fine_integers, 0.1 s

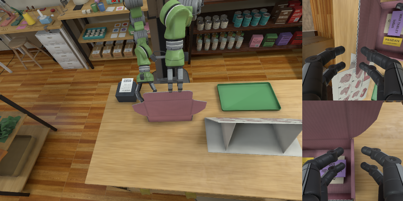R 682 -167 117, 75 -5 -66, -7 -100 0, 34, tips 18 -25 147, 18 25 147, -18 25 147, -18 -25 147. L 776 -19 323, 46 -6 -88, -88 6 -47, 30, tips 18 23 146, 18 -23 147, -18 -22 146, -18 22 146. Base. Camera 1170 -58 829, -55 -10 -83, 3 99 -14
68230,-16673,11745,28373,-997,12821,3360,1814,-2458,14674,1842,2502,14685,-1842,2472,14683,-1842,-2466,14678,77638,-1930,32339,-18936,20392,-5325,2988,1841,2291,14642,1842,-2298,14660,-1842,-2249,14609,-1842,2234,14617,0,0,0

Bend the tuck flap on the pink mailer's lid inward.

68262,-16669,10256,28375,-995,12806,3386,1816,-2504,14736,1842,2467,14690,-1842,2484,14698,-1842,-2502,14686,77593,-1846,30863,-19042,20514,-5106,3045,1841,2315,14648,1842,-2339,14649,-1842,-2284,14618,-1842,2269,14626,15,2,1
